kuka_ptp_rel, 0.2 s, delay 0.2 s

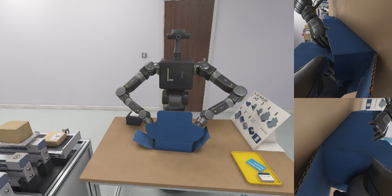R joints 42 45 -75 98 19 -16 -29, 508 -111 33, 81 1 -58, -2 100 0, 16, tips 15 20 124, 21 51 125, 4 53 125, -12 51 122, -28 53 110. L joints 54 48 -87 102 30 -18 -25, 493 111 47, 73 -2 -69, 2 100 -1, 0, tips 10 -38 123, 22 -51 126, 4 -50 125, -13 -49 122, -28 -49 109. Torso joints 350. Base. Camera 1407 0 727, -91 -17 -37, -17 98 -3

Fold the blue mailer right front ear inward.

R: GRIP(0.0)
R: SET_thumb({thumb_x 0.7, thumb_y 5.9, thumb_z -1.2})
R: SET_index({index_x -0.7, index_y -4.4, index_z -1.0})
R: SET_middle({middle_x 0.0, middle_y -5.9, middle_z -0.7})
R: SET_little({little_x -0.9, little_y -1.8, little_z 0.1})
